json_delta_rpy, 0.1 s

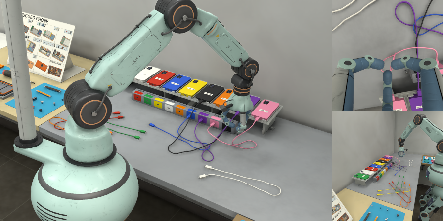R 435 -319 113, -5 1 -100, 77 63 -4, 15, tips 0 -16 133, 13 8 133, -14 8 133. Base. Camera -861 -740 1019, 74 41 -53, 48 -87 0

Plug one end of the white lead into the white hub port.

{"arm": {"position": {"x": -20.4, "y": 6.2, "z": -1.1}, "rotation": {"roll": 0.3, "pitch": -0.5, "yaw": 7.7}}}
